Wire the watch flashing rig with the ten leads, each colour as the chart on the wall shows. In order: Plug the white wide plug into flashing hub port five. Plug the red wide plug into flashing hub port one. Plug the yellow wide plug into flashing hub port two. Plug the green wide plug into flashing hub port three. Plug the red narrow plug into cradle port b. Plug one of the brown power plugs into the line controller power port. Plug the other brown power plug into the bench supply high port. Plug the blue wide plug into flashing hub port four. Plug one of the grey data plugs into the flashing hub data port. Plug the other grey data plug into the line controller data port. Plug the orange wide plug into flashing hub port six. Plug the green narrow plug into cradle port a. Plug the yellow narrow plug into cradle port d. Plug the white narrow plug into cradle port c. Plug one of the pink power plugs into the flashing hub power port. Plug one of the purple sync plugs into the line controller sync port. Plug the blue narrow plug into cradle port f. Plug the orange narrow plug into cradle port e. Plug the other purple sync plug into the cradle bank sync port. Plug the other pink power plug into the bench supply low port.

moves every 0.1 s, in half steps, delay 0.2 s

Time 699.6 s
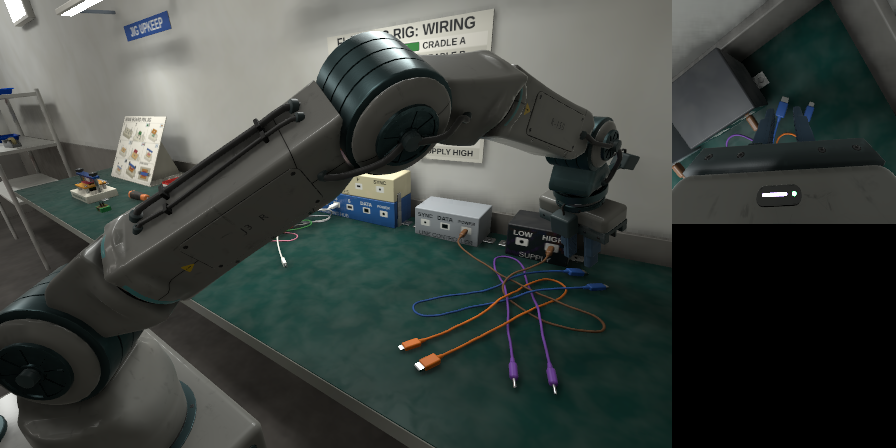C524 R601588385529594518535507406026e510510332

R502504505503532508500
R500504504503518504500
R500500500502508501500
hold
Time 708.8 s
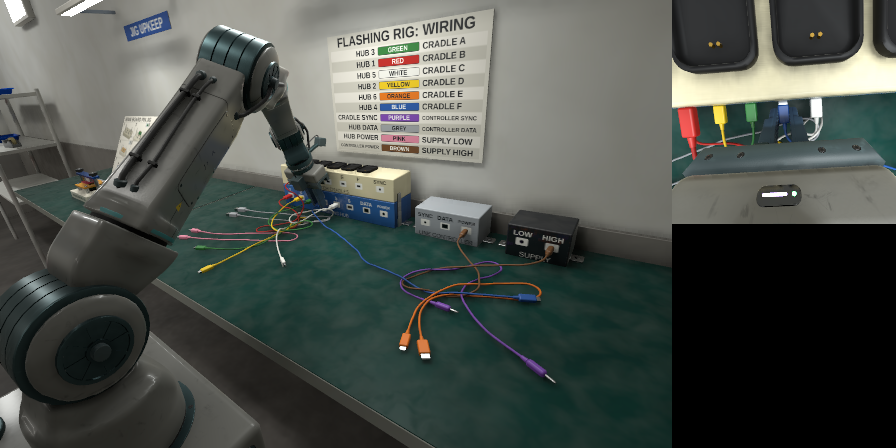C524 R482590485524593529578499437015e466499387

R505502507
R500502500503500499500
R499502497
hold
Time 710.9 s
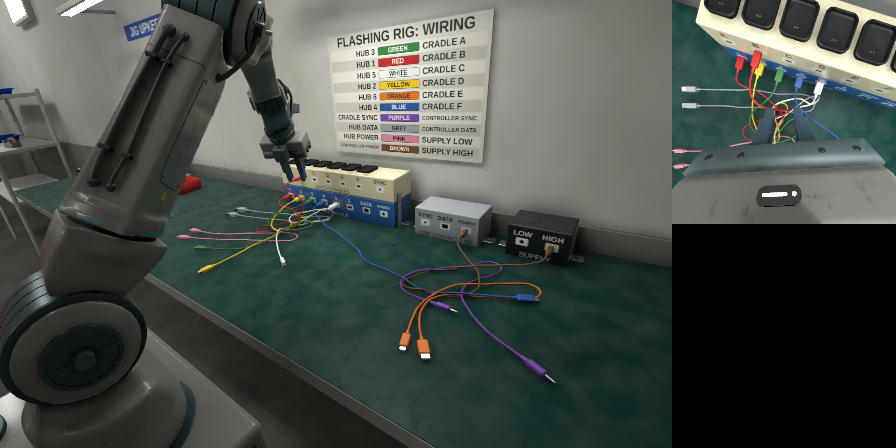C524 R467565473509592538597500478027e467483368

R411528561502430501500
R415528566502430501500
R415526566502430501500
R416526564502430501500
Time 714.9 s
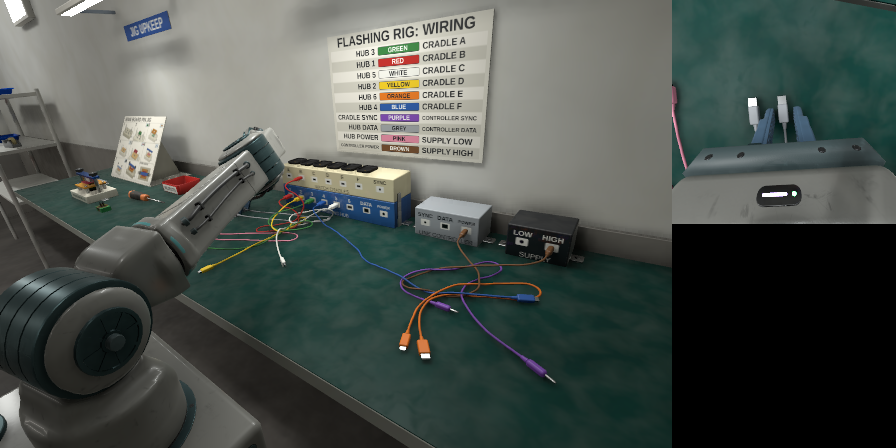C524 R418597507461591516538500592027e458539411

hold
hold
hold
hold
R494476488
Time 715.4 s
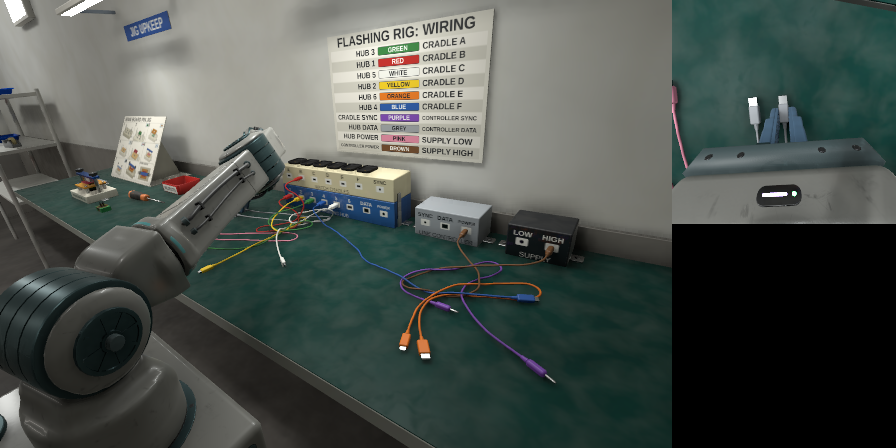C524 R418597507461591516538500592013e458538411

R491450473500504500500
R505428453500516500500
R528432438500532500500
R556452429500548500500
R574472425499558502500e576402406
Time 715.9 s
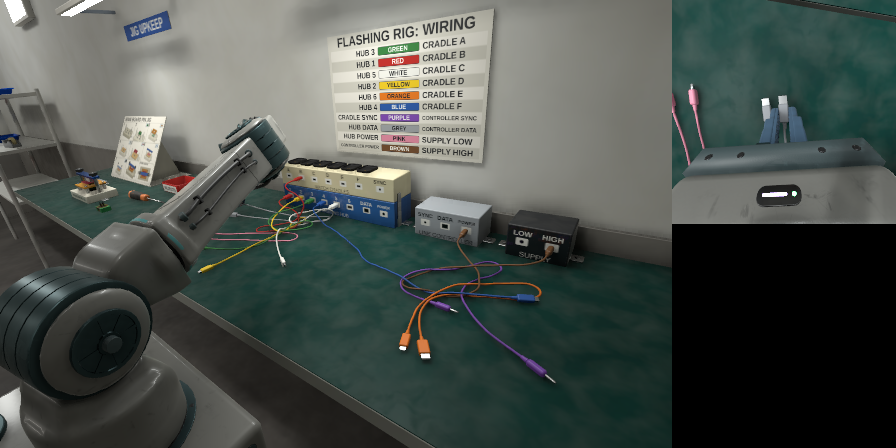C524 R417589502462591518542499591013e463530406

R587488424499564502500e559408404
R594496425499564502500
R595500426499564502500
R595500426497564501500
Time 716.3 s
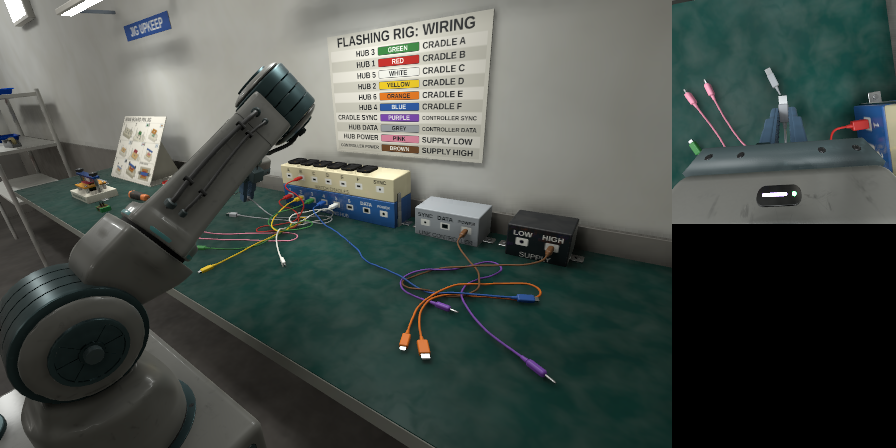C524 R431582488471590532573499568013e478510388

R597500427498566499500
R595498426498566499500
R595500426500566500500e459432438
R597500427500566500500
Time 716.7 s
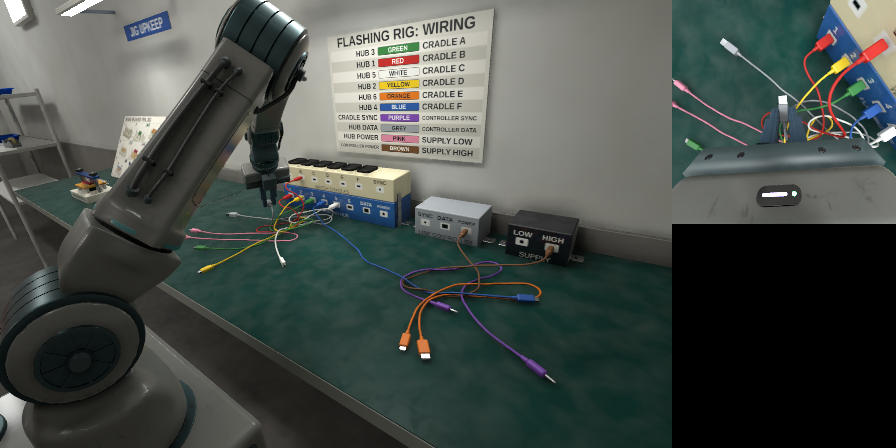C524 R450582473487590541596500529013e477492371

R601500429498566499500
R603500434498564499500
R606502445500564500500
R612506456500562500500
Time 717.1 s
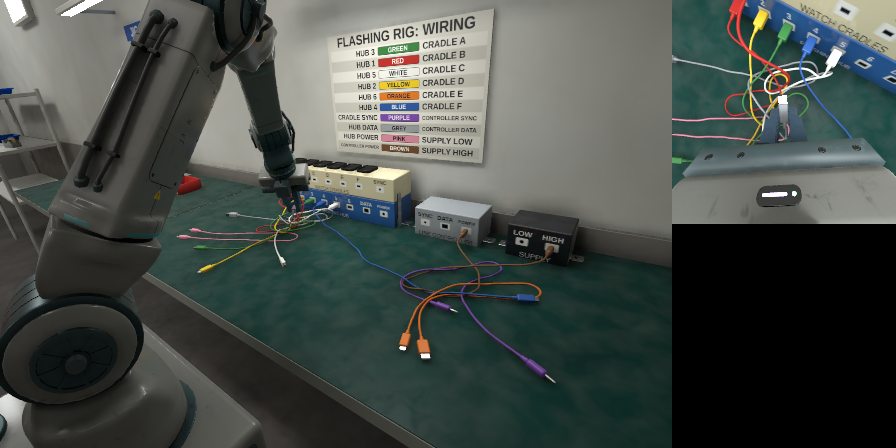C524 R470582458507590543599500484013e468479360

R611514478500552500500
R606522500498538499500
R587532526498522499500e543540536
R564534542
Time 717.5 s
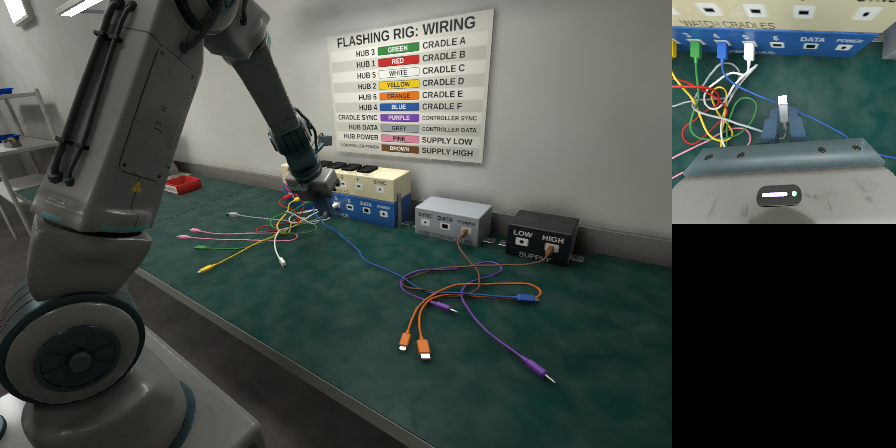C524 R491583449523590536584500445013e464476359

R541524540
R523510531
R512502517
R506500510
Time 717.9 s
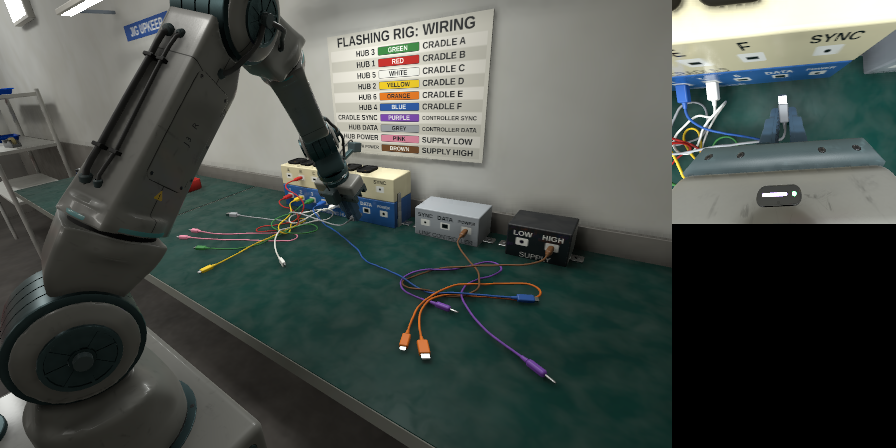C524 R506589455527591533578500437013e472485366

hold
hold
hold
hold
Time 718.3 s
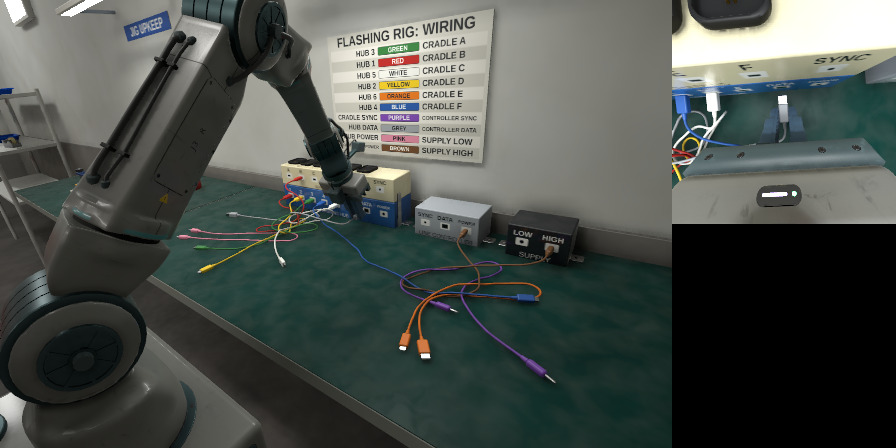C524 R507589458527590533578499437013e473486367

R503500504502500501500
R507498508
R510498511
R512498512
R513500515501500498500
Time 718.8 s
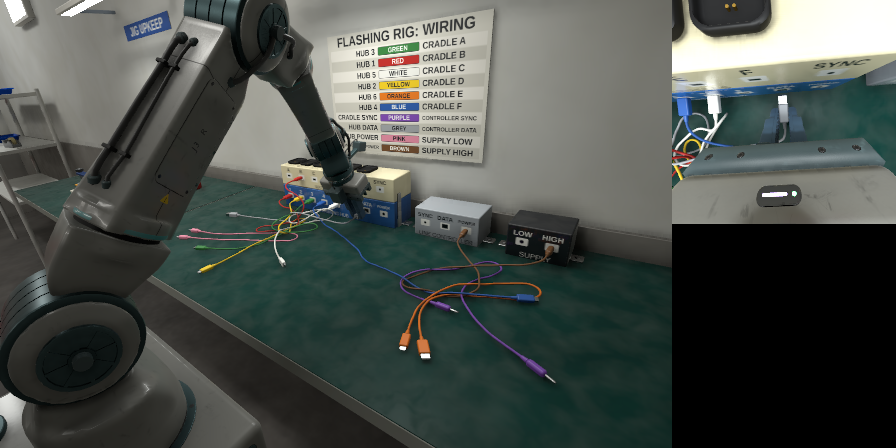C524 R508589459527590534578500437013e474487367

R517500519
R520502523
R521502526
R518502522504500497500
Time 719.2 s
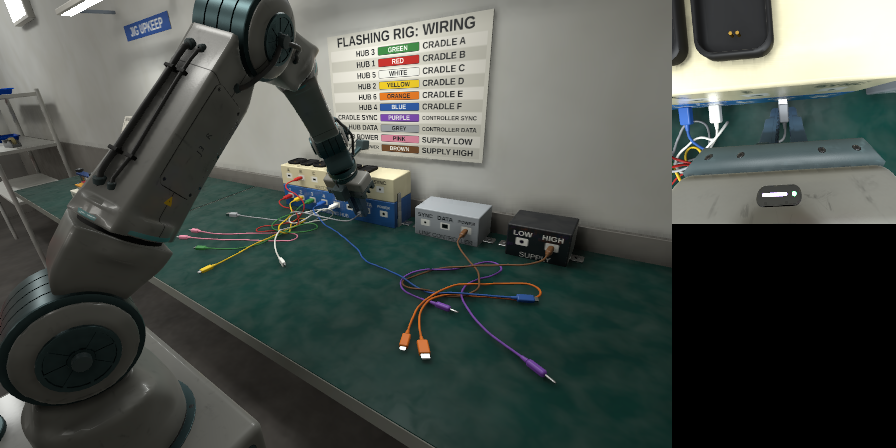C524 R510589461527590533578500437013e475489369

R513502515
R505502507504500497500
R500502500503500499500
R499500497
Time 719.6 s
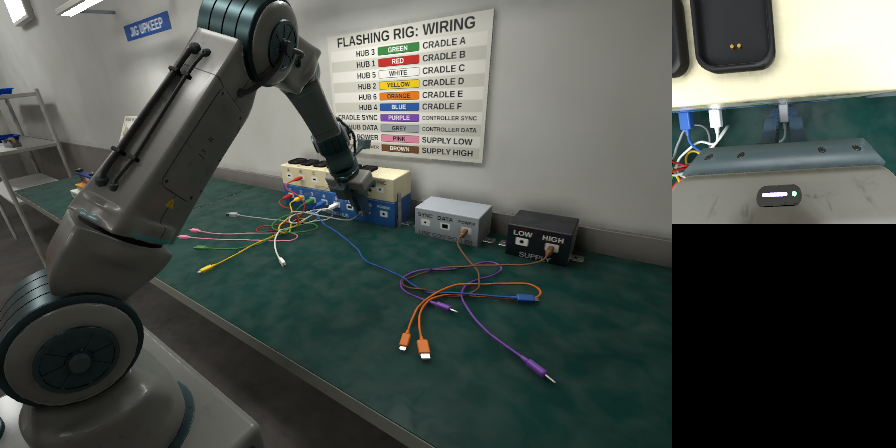C524 R511589462527591533578500437013e476490370

R499500497
hold
hold
R501500498500500500514
hold
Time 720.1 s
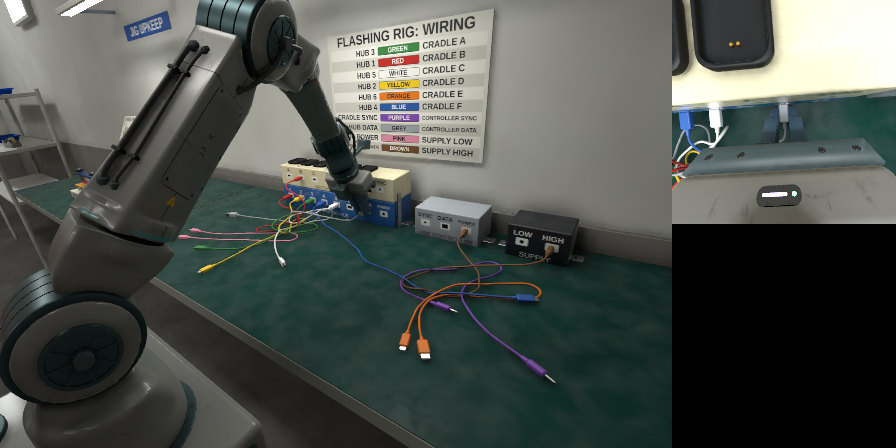C524 R511589462527590534578500437013e475489370

hold
hold
R492488494
R483466481
R471440464500498500500
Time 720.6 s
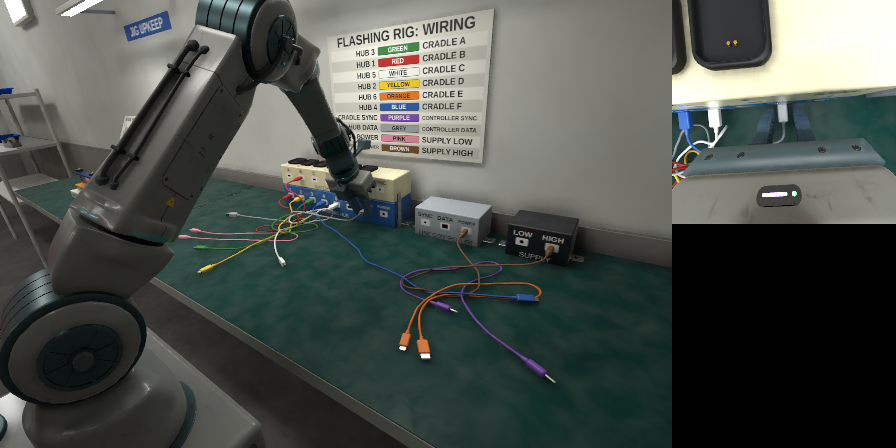C524 R511589462527590534578500437027e475489369

R460426450500492500500
R444432440498480499500
R429450439498464499500e479452419
R412472462497450501500
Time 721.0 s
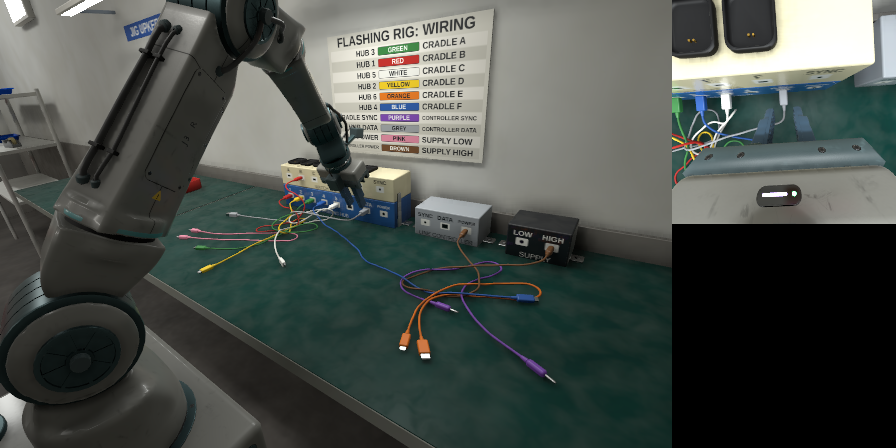C524 R506579456527590535579500439027e470481362

R400490501499440502500
R392502539499438502500
R392506559499438502500
R395504567500438500500
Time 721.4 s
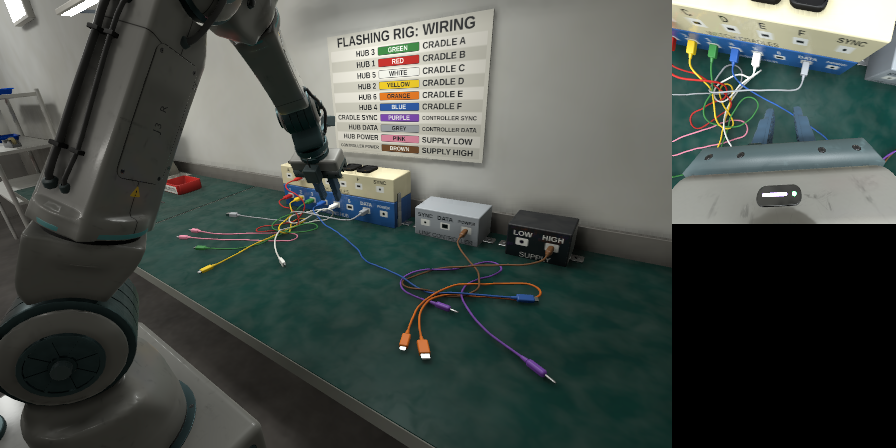C524 R489572449515590540594500466027e468475349

R398504569500438500500
R398504569500438500500e547560558
R399504567499438502500e544566566
R400504565500438500500e532570573
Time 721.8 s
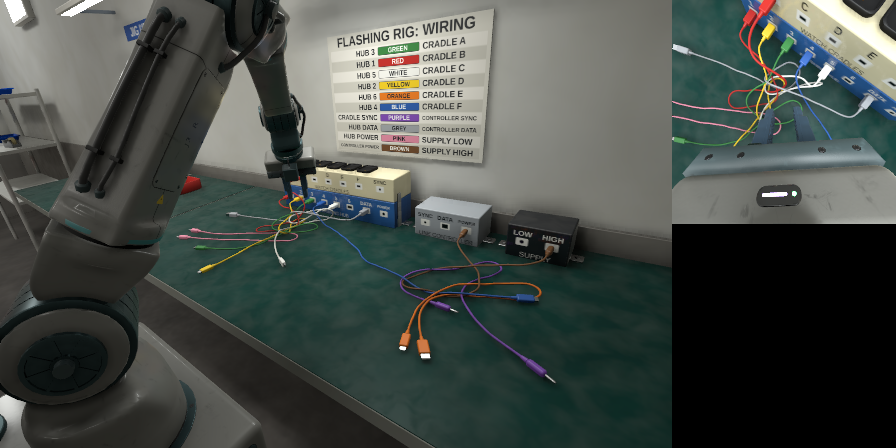C524 R468573461497590543600499508027e475482357

R400504565500438500500
R401504563500438500500
R403502564502440501500
R401504563502440501500
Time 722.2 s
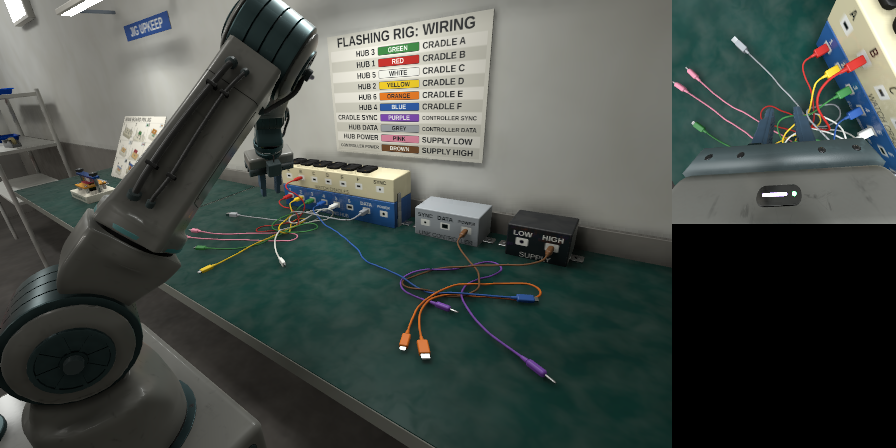C524 R448574475479591537587500549027e481495371

R403508562500440500500
R407520560500444500500
R416536555502456501500
R434552544502470501500
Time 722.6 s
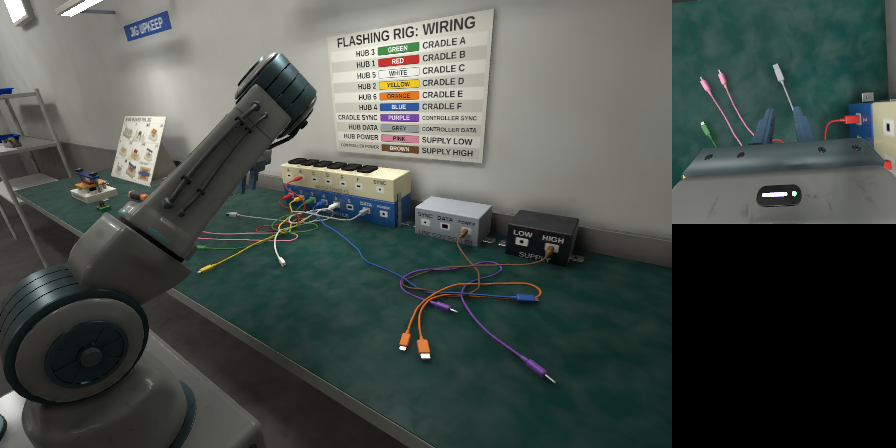C524 R428575488466591524559500581027e476511390

R460564527e468558543
R482560514500496500500
R496546505
R499526502
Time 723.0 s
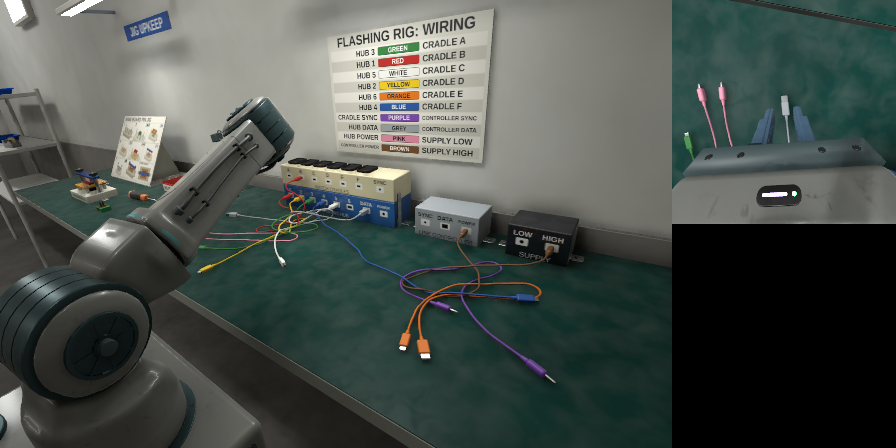C524 R415585497461591516538501592027e465525404

R500514500
hold
R501502498
hold
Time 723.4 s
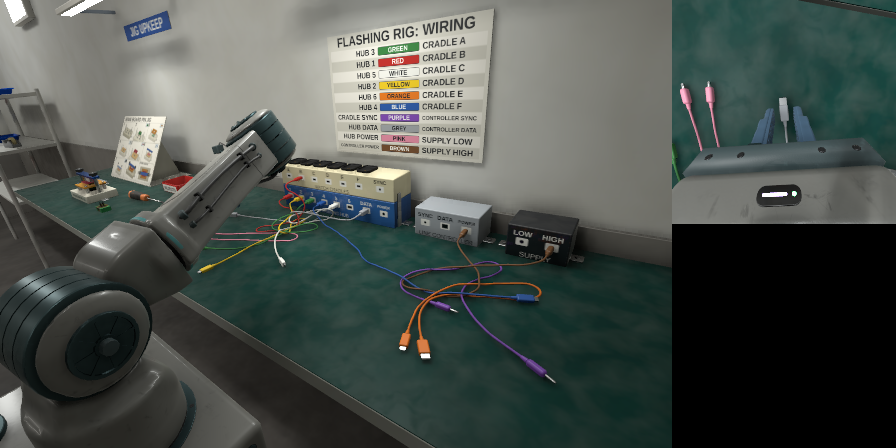C524 R414591497461591516538501592027e465529405

hold
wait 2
R500504500
R500508500502498501500
R500512500
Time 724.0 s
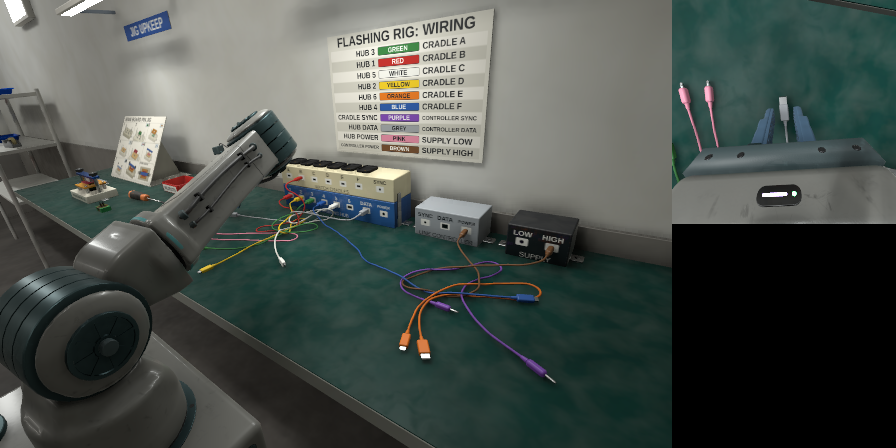C524 R414592497461591516538501592027e465529405

R500512500502498501500
R501514498
R501514498
R500512500
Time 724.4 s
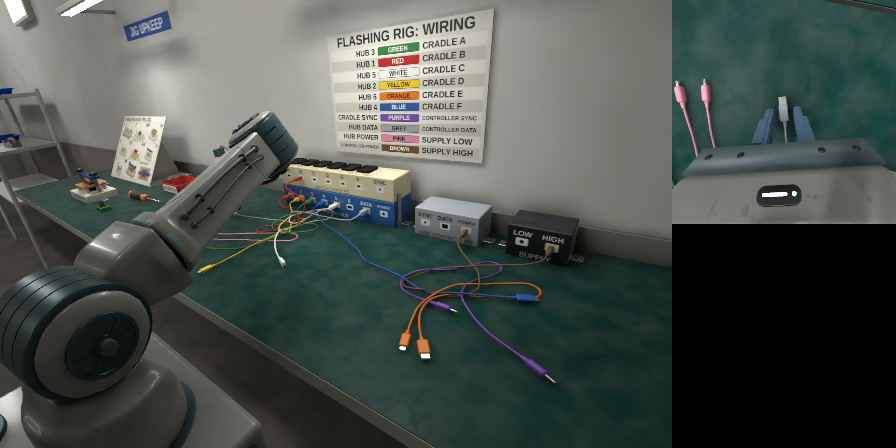C524 R414594497460590516537500593027e466530405

R499510502
R500512500
R501512498
R501512498
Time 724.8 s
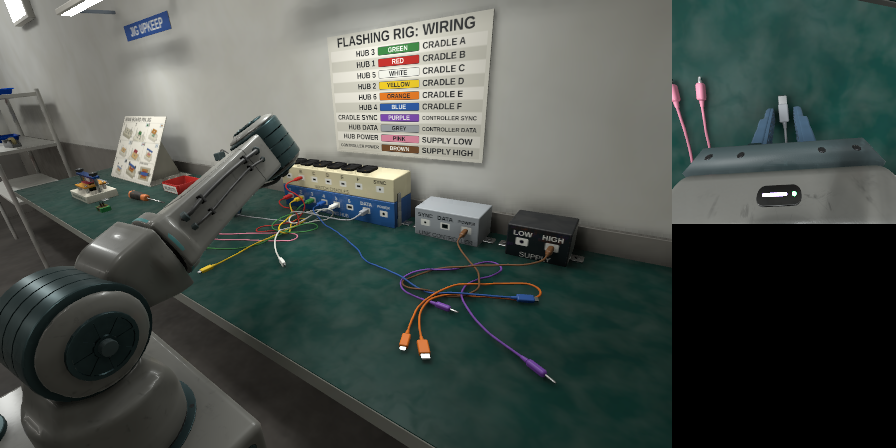C524 R414596497460590516537500593027e466531405

R500500500
hold
hold
hold
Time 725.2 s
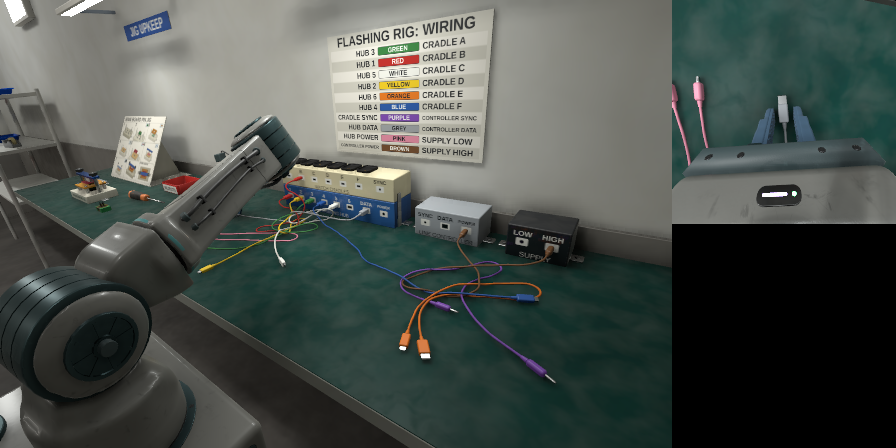C524 R414597497460590517537500593027e467531405

hold
hold
R501500498
R501500498500500500473
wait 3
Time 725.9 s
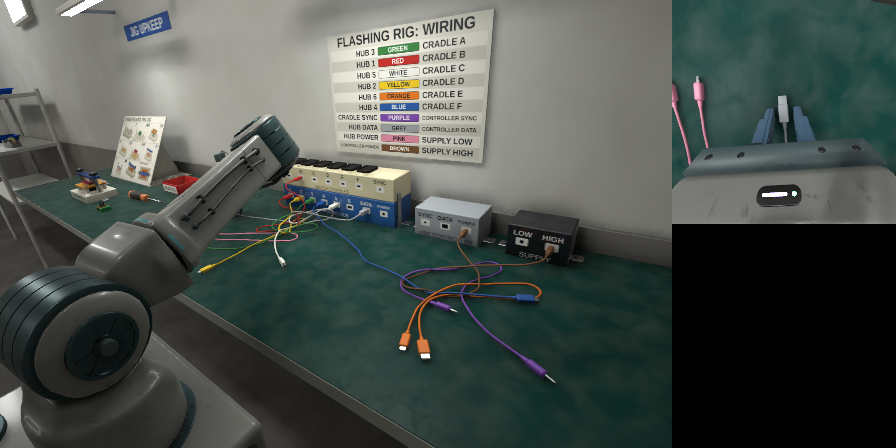C524 R414597497460590516537500593027e466531405

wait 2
R494476490
R492450476
R507430452500508500500
R533432436499516502500
